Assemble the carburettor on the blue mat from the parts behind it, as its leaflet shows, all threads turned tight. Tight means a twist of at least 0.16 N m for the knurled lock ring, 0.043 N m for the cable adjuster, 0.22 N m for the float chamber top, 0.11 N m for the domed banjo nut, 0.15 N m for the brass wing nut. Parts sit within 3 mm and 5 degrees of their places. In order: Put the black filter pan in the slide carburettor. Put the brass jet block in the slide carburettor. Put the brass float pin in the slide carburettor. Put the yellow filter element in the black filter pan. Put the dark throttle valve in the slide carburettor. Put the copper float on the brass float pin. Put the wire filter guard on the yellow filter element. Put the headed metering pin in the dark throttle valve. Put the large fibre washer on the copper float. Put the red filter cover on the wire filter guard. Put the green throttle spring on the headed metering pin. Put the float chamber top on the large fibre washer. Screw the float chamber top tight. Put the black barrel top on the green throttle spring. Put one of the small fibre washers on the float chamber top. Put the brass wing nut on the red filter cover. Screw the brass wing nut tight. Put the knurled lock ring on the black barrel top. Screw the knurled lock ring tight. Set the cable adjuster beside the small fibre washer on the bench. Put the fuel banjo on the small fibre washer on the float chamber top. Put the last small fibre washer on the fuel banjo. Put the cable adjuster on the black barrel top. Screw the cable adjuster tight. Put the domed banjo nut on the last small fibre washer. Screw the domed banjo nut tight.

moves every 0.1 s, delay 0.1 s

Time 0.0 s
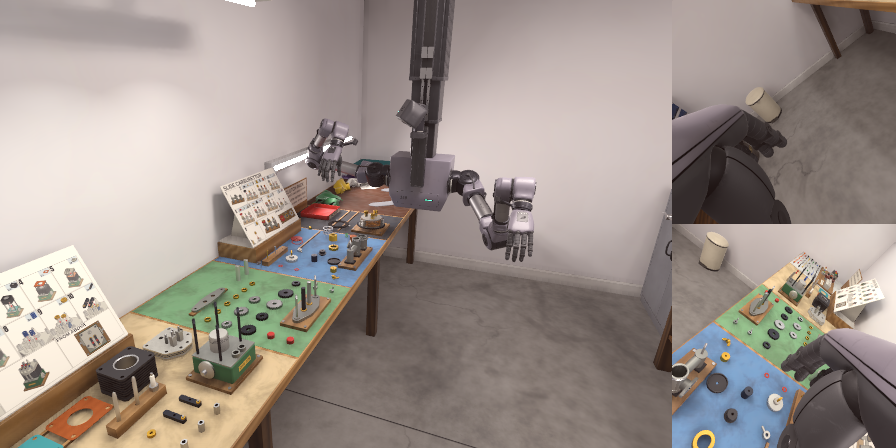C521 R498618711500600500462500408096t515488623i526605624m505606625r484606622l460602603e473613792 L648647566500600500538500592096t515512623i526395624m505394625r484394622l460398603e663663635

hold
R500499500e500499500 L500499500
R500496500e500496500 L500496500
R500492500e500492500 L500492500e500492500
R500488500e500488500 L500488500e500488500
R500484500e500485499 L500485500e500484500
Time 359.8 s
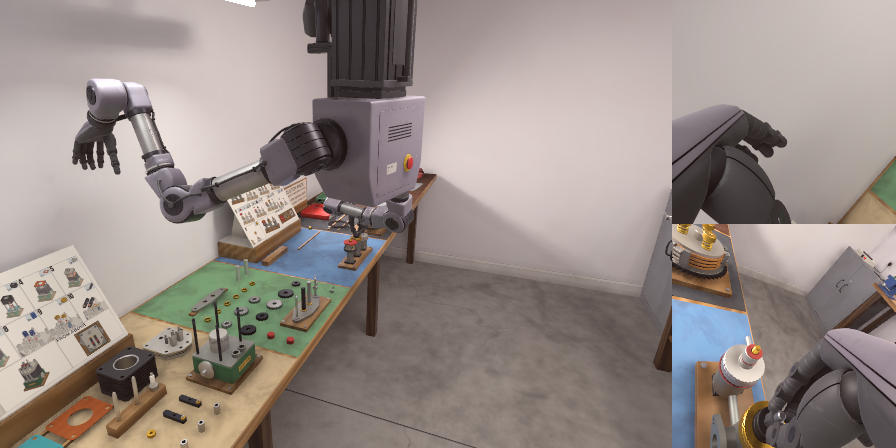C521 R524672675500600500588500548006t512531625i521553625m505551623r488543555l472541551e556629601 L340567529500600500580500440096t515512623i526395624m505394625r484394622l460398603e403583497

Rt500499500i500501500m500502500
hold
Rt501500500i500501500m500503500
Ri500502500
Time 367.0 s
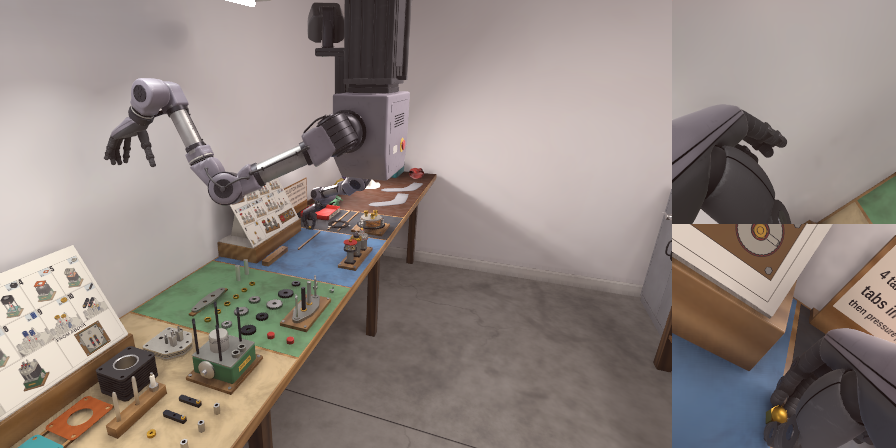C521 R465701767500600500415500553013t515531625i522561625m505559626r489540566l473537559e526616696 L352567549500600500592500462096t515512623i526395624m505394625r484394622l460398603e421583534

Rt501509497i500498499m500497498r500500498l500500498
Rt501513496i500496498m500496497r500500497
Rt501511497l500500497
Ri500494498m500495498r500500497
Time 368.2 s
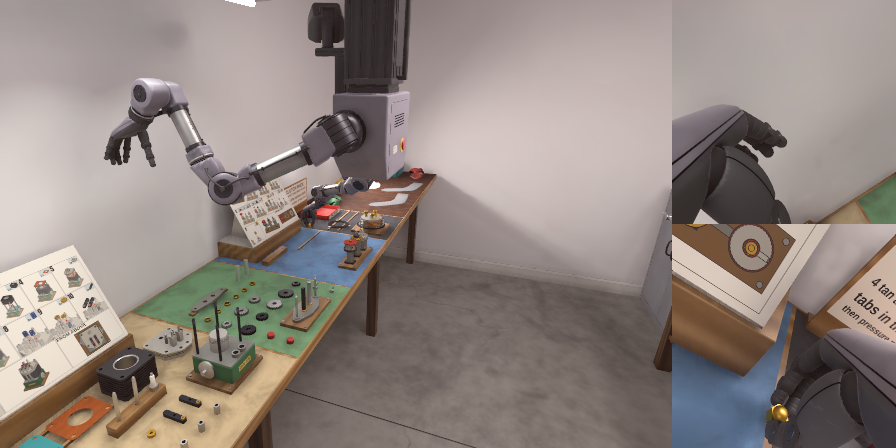C521 R465693768500600500416500554011t515534624i522561625m505559625r488541557l473538553e533617696 L352567549500600500592500462096t515512623i526395624m505394625r484394622l460398603e421583534

R500447500
R499448500
R500468500
R500488500
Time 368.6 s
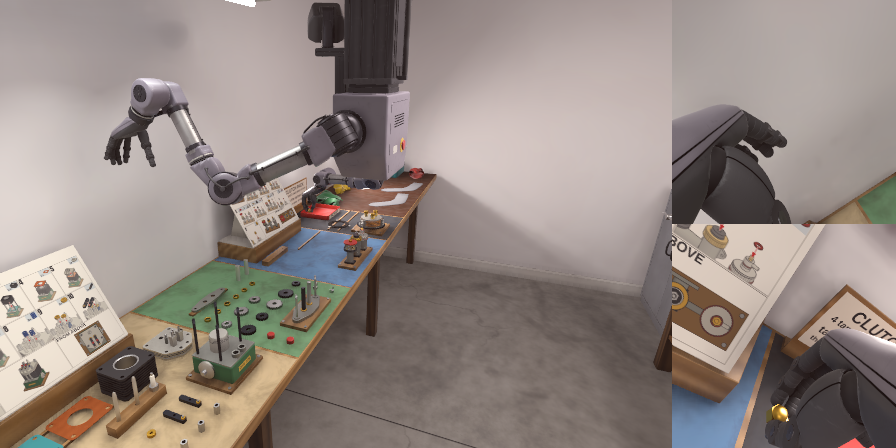C521 R465674768501600501416500554011t515534624i522561625m505559625r488542557l472539551e544615700 L352567549500600500592500462096t515512623i526395624m505394625r484394622l460398603e421583534

hold
hold
B499501500
B494503500
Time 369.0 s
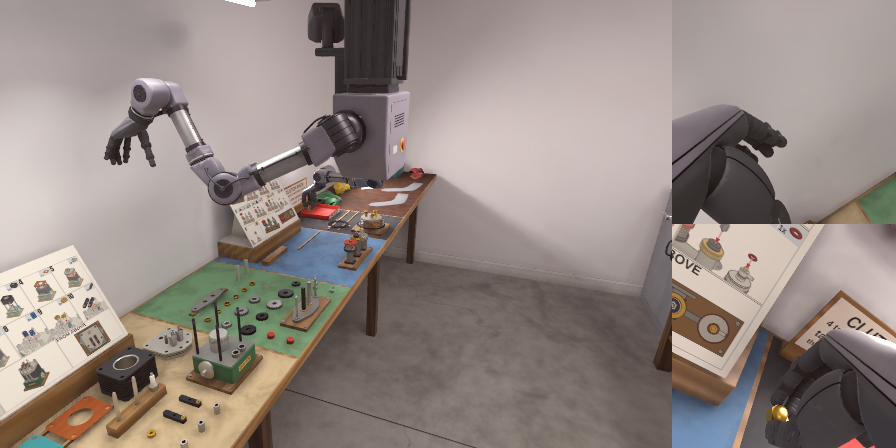C521 R465674767500600500416500553011t515534624i522561625m505559625r488542557l472539551e544615700 L352567549500600500592500462096t515512623i526395624m505394625r484394622l460398603e421583533

B486507500
B475512500
B465517500
B455521500
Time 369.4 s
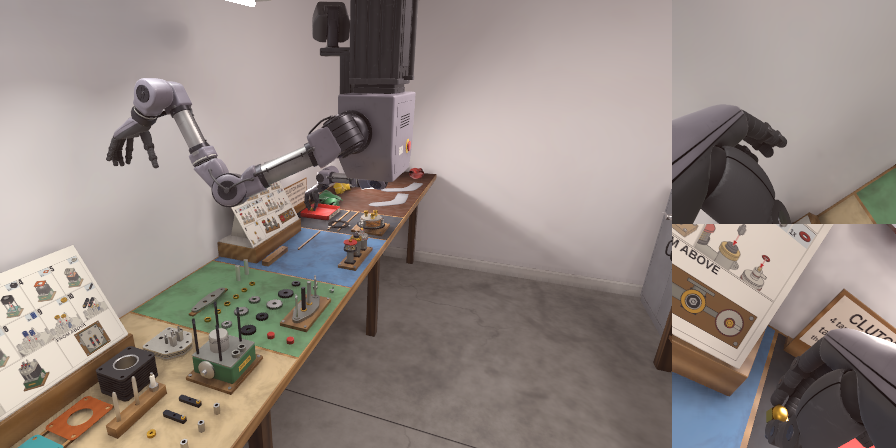C521 R472673760500600500415500553011t515534624i522561625m505559625r488542557l472539551e551614692 L359567541500600500592500462096t515512623i526395624m505394625r484394622l460398603e428583526

B449524500
B445527500
B441528500
B439529500
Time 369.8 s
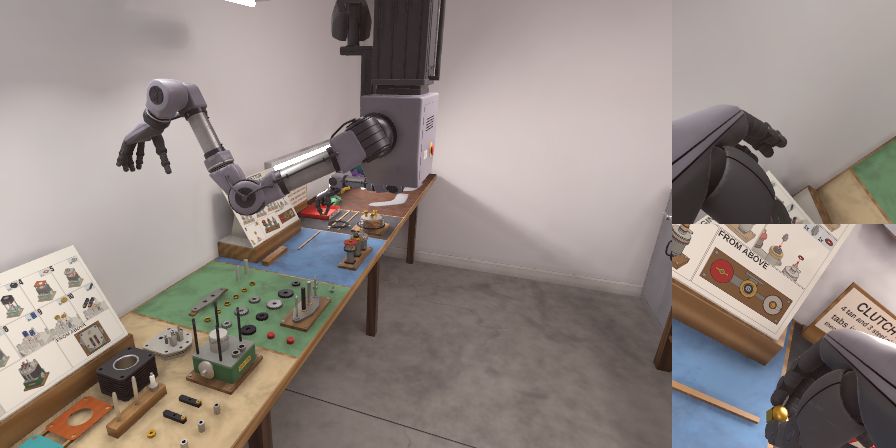C521 R489674740500600500415500553011t515534624i522561625m505559625r488542557l472539551e569615673 L376567522500600500592500462096t515512623i526395624m505394625r484394622l460398603e445583506

B440528500
B443527500
B449525500
B456522500
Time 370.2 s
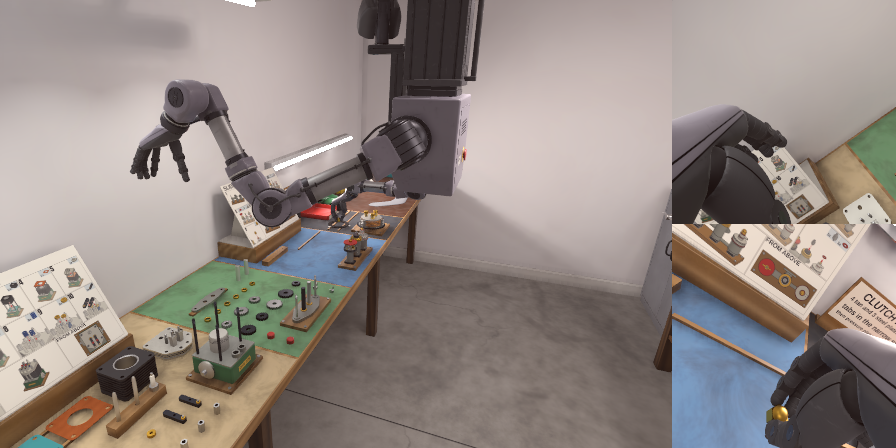C521 R508674720501600500416500553011t515534624i522561625m505559625r488542557l472539551e587615652 L395567502500600500592500462096t515512623i526395624m505394625r484394622l460398603e464583486

B463517500
B473512500
B483508500
hold
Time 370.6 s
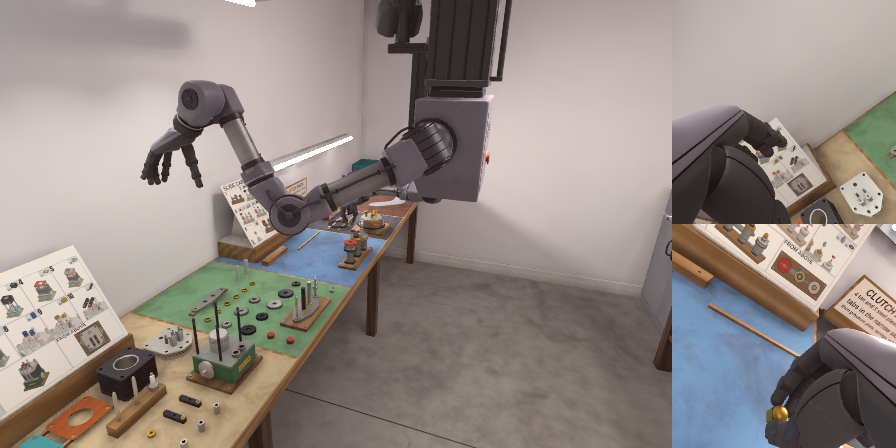C521 R517674710500600500416500554011t515534624i522561625m505559625r488542557l472539551e596615642 L404567491500600500592500462096t515512623i526395624m505394625r484394622l460398603e473584476

hold
hold
hold
hold
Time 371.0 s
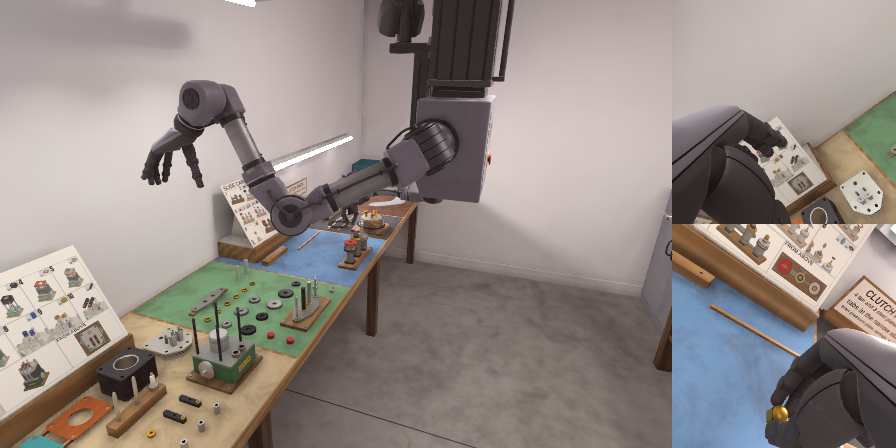C521 R517674710500600500416500553011t515534624i522561625m505559625r488542557l472539551e596615642 L404567491500600500592500462096t515512623i526395624m505394625r484394622l460398603e473584476

hold
R503495497500488500500
R506490493500475500500
R510489491500464500500
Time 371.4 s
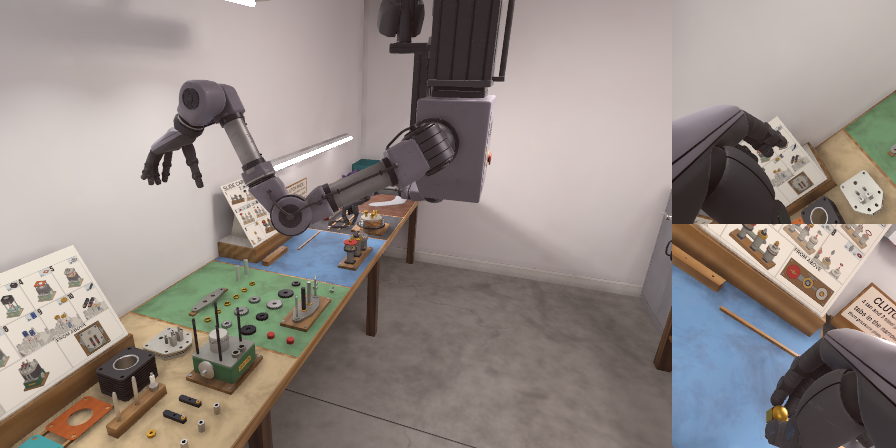C521 R518672708501600500408501538011t515534624i522561625m505559625r488542557l472539551e599612645 L404567491500600500592500462096t515512623i526395624m505394625r484394622l460398603e473583476

R511492487499458500500
R512494485499455501500
R512494485499455501500
R513496485499454501500
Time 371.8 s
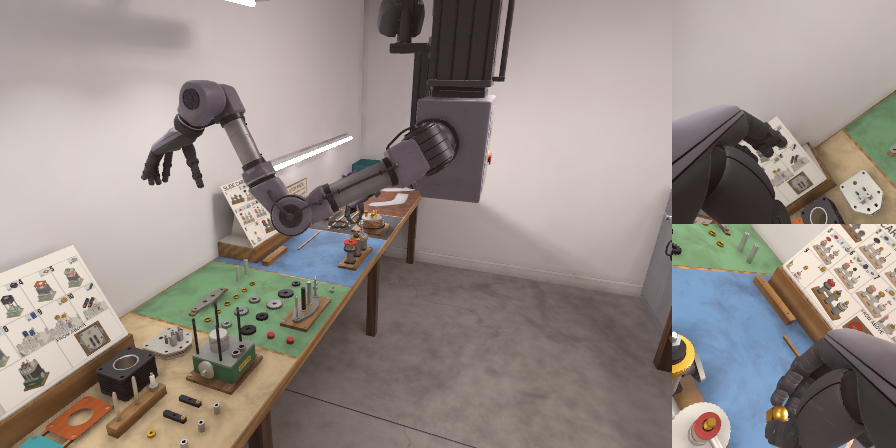C521 R524669702501600501403501476011t515534624i522561625m505559625r488542557l472539551e599605652 L404567491500600500592500462096t515512623i526395624m505394625r484394622l460398603e473583476

R513497485499454500500
R513498484500454500500
R512499484500455500500
R511501486499461500500
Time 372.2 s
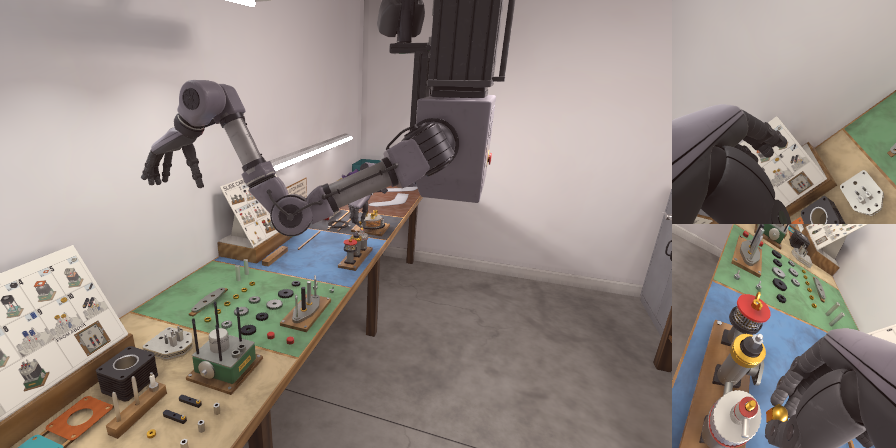C521 R529669696499600501439501421011t515534624i522561625m505559625r488542557l472539551e587603654 L404567491500600500592500462096t515512623i526395624m505394625r484394622l460398603e473584476

R507502490499472499500
R505501495499484499500
R502500498
hold
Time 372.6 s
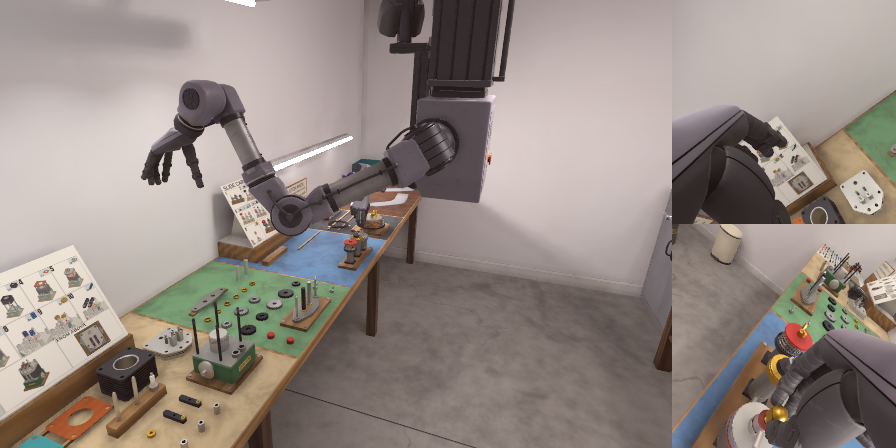C521 R531669693500600500462500408011t515534624i522561625m505559625r488542557l472539551e580603653 L404567491500600500592500462096t515512623i526395624m505394625r484394622l460398603e473584476

hold
R499503499
R498506498
R498507498
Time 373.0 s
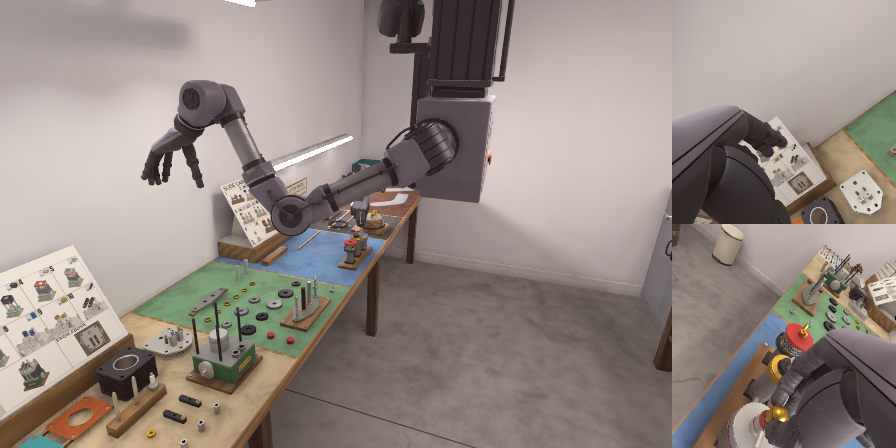C521 R531670693500600499462499408011t515534624i522561625m505559625r488542557l472539551e579603652 L404567491500600500592500462096t515512623i526395624m505394625r484394622l460398603e473584476

R499506500
R500504501t502510497m500496499r500501499l500501500
hold
hold
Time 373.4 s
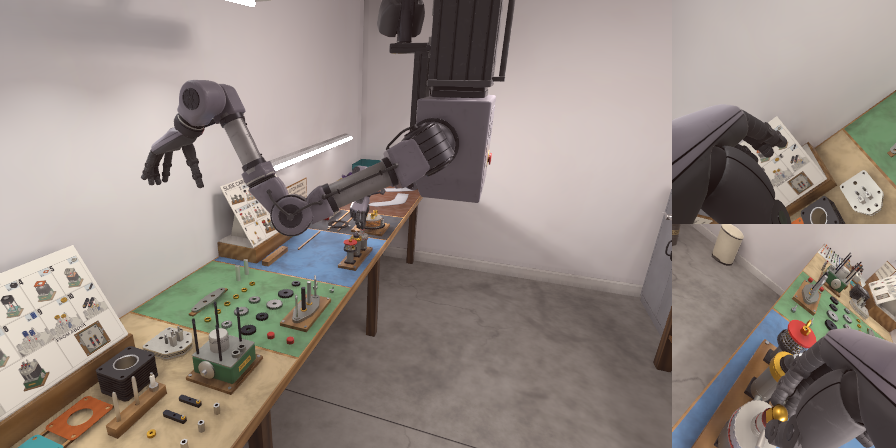C521 R531672693500600499462499408011t515534624i522561625m505558625r488543556l472540551e578603652 L404567491500600500592500462096t515512623i526395624m505394625r484394622l460398603e473583476

R501501500501521500500t502512496i499493498
R501501500501542499500t502513496m500495498
R502501499500552500500i499491497m500498499
R501501498500553501500m500497499
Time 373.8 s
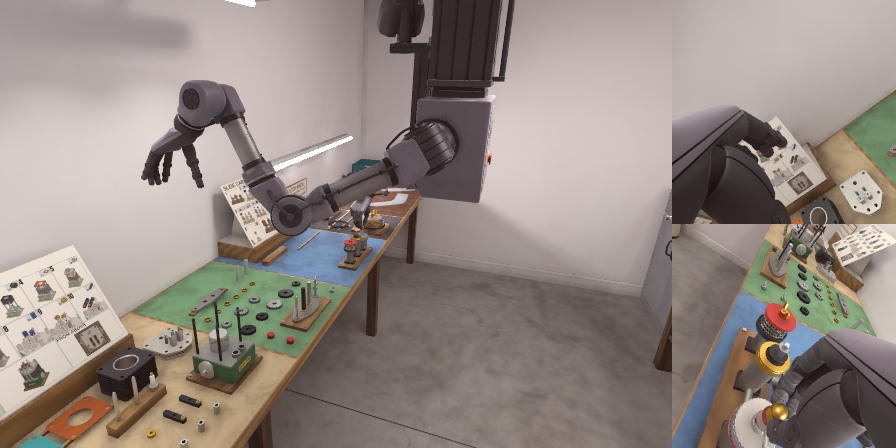C521 R531672693501600501423502436009t515535623i522561625m505557624r488543556l472540551e598605652 L404567491500600500592500462096t515512623i526395624m505394625r484394622l460398603e473583476

R502501497500552501500
R501501497499550501500
R501501497499548501500
R500501497500547501500
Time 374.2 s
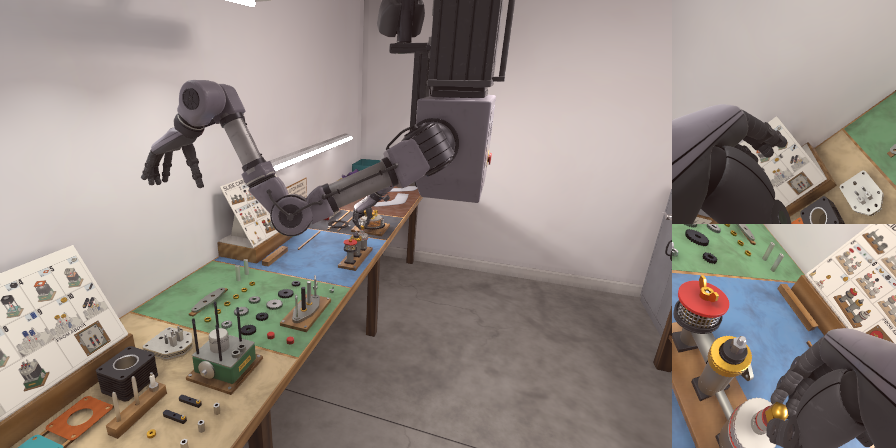C521 R531672693502600500400502505009t514535623i522561625m505557625r488543556l472540551e619604648 L404567491500600500592500462096t515512623i526395624m505394625r484394622l460398603e473583476

R499501497501546501500
R499501497501548501500
R499501497500550501500
R498501497500552501500
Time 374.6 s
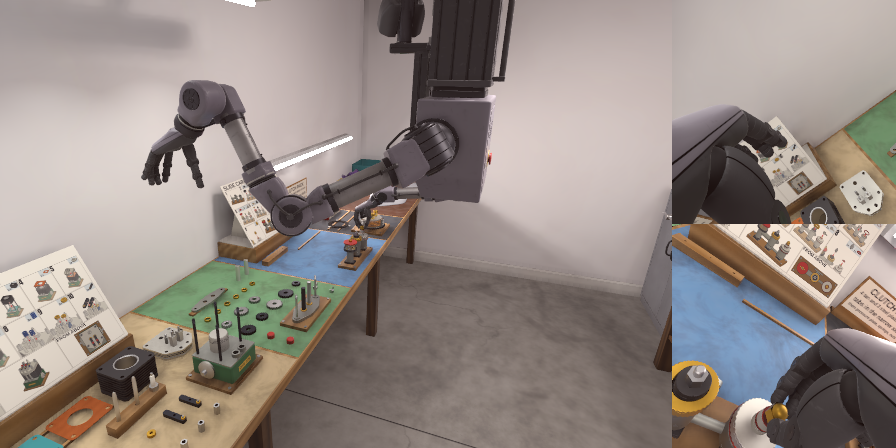C521 R531672692501600499427501568009t514535623i522561625m505557625r488543556l472540551e619615635 L404567491500600500592500462096t515512623i526395624m505394625r484394622l460398603e473584476

R498501498501551500500
R498500498501551500500
R498500499501553500500
R497501499500552500500
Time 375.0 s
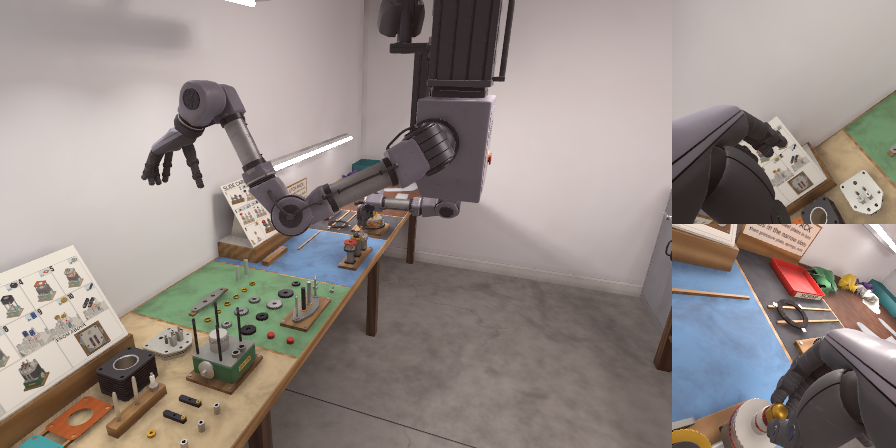C521 R531672692500600500494500600009t514535623i522561625m505557625r488543556l472540551e602626623 L404567491500600500592500462096t515512623i526395624m505394625r484394622l460398603e473584476

R497500499500552499500
R497500500500553499500t505512496
R497500500500553499500
R498500500500553500500
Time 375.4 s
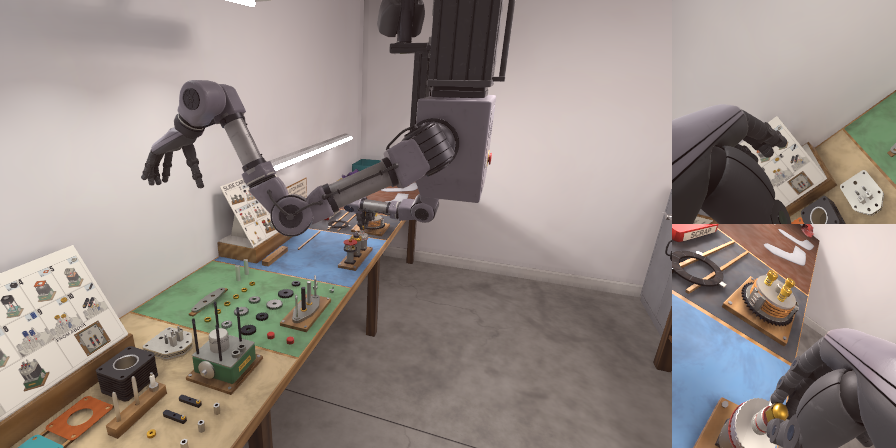C521 R530672692500600499564501577009t514535623i522561625m505557625r488543556l472540551e579625622 L404567491500600500592500462096t515512623i526395624m505394625r484394622l460398603e473584476

R498500501500553500500
R498500501500551499500
R499499501500541499500
R499499501500521499500
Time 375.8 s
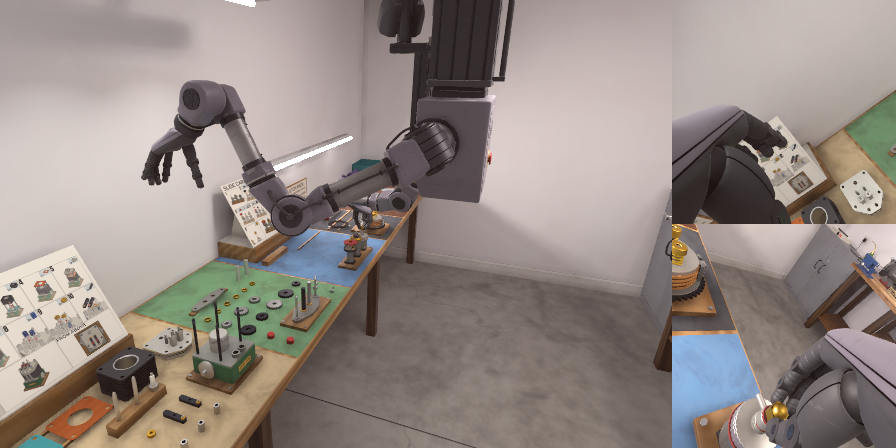C521 R530672692500600500599500517009t515535623i522562625m505557625r488543556l472540551e561616629 L404567491500600500592500462096t515512623i526395624m505394625r484394622l460398603e473584476

hold
R500500501500501500500
Rt503511497i499490497
R500500501500501500500t501505498i500495498m500498499
R499500501500502500500t500501500i500501500m500501500
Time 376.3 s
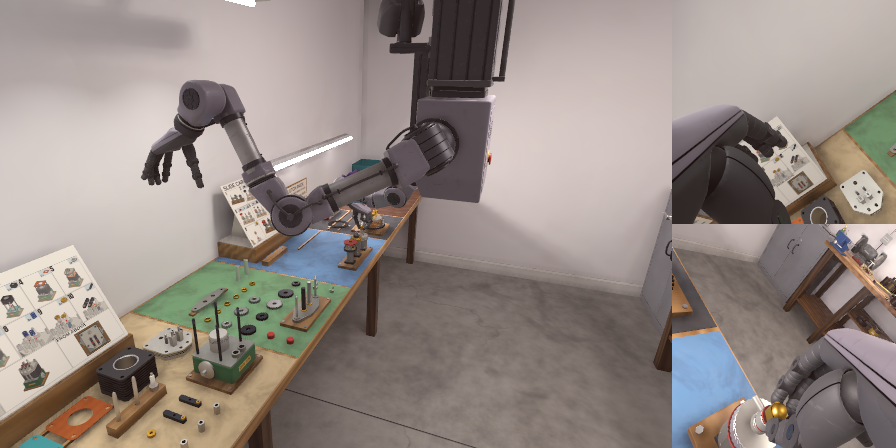C521 R530672692500600500599500511009t515535624i522562625m505557625r488543556l472540551e560614630 L404567491500600500592500462096t515512623i526395624m505394625r484394622l460398603e473583476

R499500501500503500500t500499500
R500500501500504501500i500501500m500501500
R500500501500504500500t501499500m500501500
R500500501500504500500t501499500i500501500m500501500
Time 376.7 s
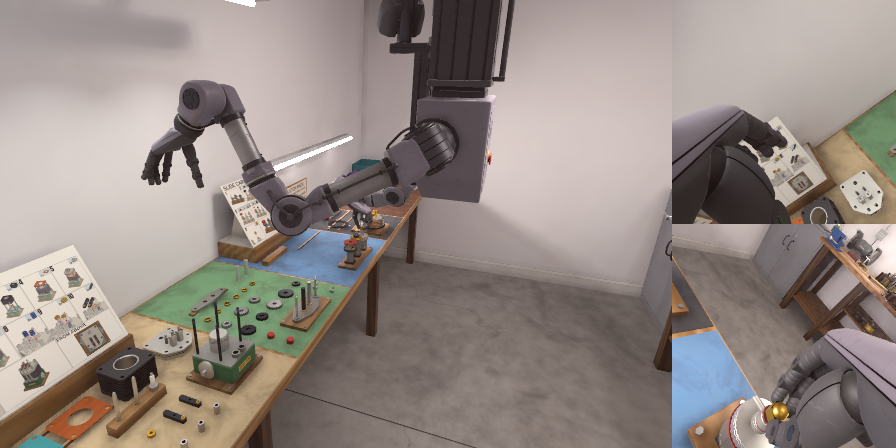C521 R530672692500600500600500507013t515533624i522563625m505559625r488543556l472540551e559613631 L404567491500600500592500462096t515512623i526395624m505394625r484394622l460398603e473583476

R500500500500491500500t501497500i500503500m500504500
R500500500500469500500i500503500
R501501499500453500500t500498500i500502500m500503499
R501500499501449500500i500499500
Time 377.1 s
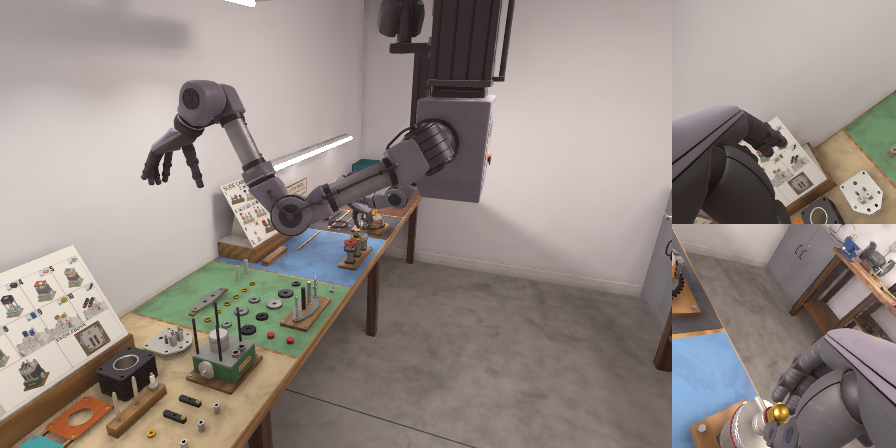C521 R530672692500600499594500534019t516531624i522566625m505563625r488543556l472540551e567620626 L404567491500600500592500462096t515512623i526395624m505394625r484394622l460398603e473583476

R501500500501448501500
R500500500500447501500t500499500i500499500m500502500r500498504l500499503
R501500501500449500500t499498500m500502501r500499505l500499504
R500500500500448500500r500499505l500499504
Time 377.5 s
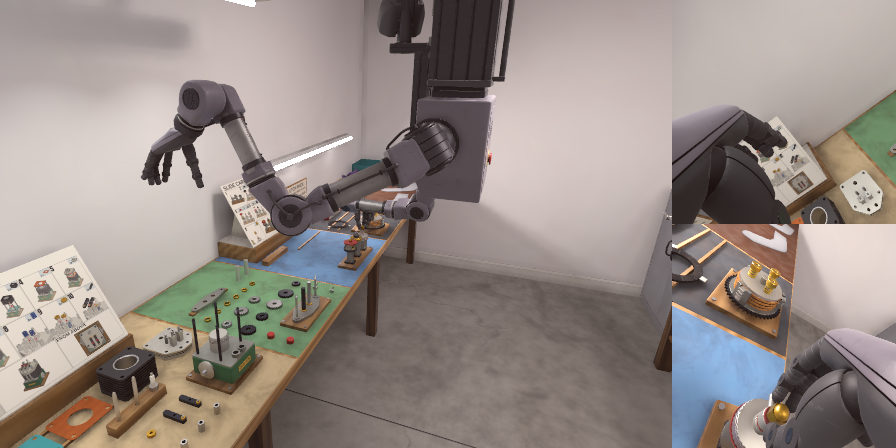C521 R530672692500600500543500590020t516530624i522565625m505565624r488542558l472539553e588627621 L404567491500600500592500462096t515512623i526395624m505394625r484394622l460398603e473583476

R500500500500448501500t500498501r500499506l500499505
R500500500500447501500
R500500500500447501500r500499504l500499503
R500500500499447501500i500501500
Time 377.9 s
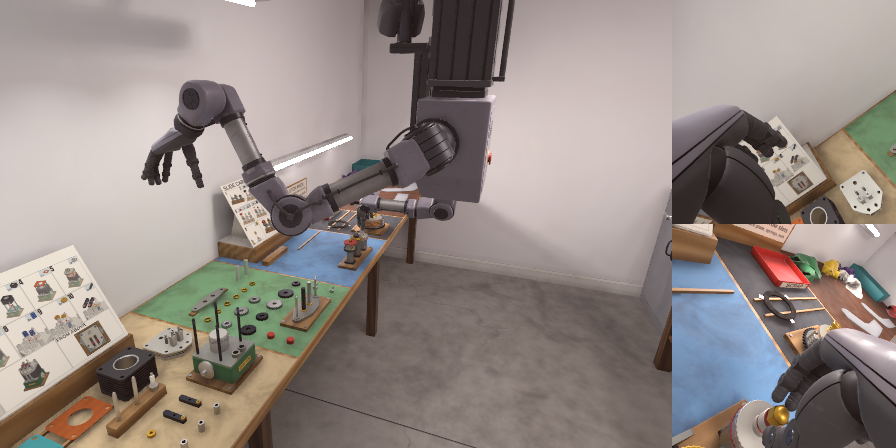C521 R530672692501600500468500595023t515528625i522565625m505566625r489541564l473538558e610622627 L404567491500600500592500462096t515512623i526395624m505394625r484394622l460398603e473583476

R500500501499449501500
R500499501499450501500l500500501
R500499500499451501500
R501500501499453501500
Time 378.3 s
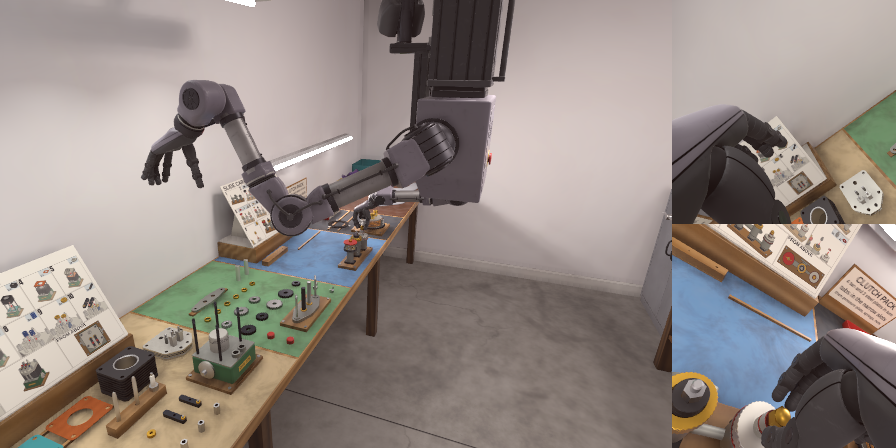C521 R530672692501600501412501547023t515528625i522566625m505566625r489540566l473538559e621610641 L404567491500600500592500462096t515512623i526395624m505394625r484394622l460398603e473583476

R501500501498454501500
R501499502498454500500
R499498502499452500500
R499498500499451500500
